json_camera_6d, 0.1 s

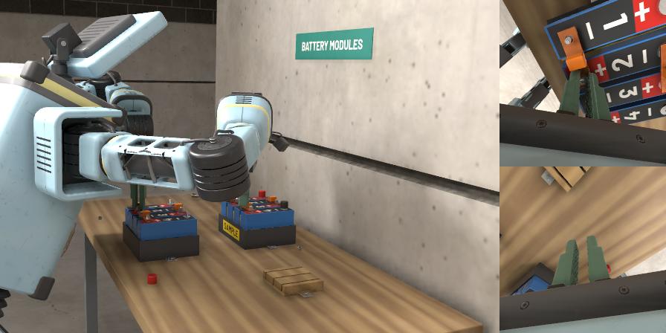R -13 75 1294, -3 99 17, -9 17 -98, 13. L -300 102 1543, -3 98 18, 99 5 -12, 9. Base. Camera 495, 3 -98 -17
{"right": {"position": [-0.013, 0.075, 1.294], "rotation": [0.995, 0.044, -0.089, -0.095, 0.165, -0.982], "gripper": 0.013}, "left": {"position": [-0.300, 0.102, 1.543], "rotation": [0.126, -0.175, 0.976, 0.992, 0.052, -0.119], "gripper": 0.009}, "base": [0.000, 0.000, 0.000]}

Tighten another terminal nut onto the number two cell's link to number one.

{"right": {"position": [-0.013, 0.075, 1.294], "rotation": [0.995, 0.044, -0.089, -0.095, 0.166, -0.982], "gripper": 0.013}, "left": {"position": [-0.300, 0.102, 1.541], "rotation": [0.577, -0.126, 0.807, 0.816, 0.130, -0.563], "gripper": 0.000}, "base": [0.000, 0.000, 0.000]}
